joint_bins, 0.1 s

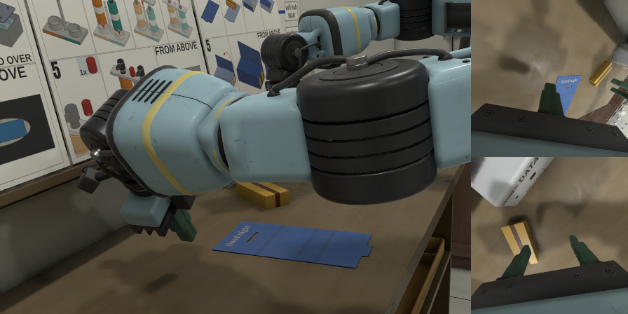R joints 127 19 -104 74 -82 80 -90, 605 -104 68, 0 0 -100, -59 -81 0, 77. L joints 111 44 -84 66 116 -75 16, 627 266 61, 0 -55 -83, 1 -83 55, 0. Torso joints 333. Base. Camera 245 869 353, 43 -87 -26, -90 -42 -7

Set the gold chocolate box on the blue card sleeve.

128 128 128 127 128 128 128 178 128 128 128 127 128 128 128 0 128 128 134 128
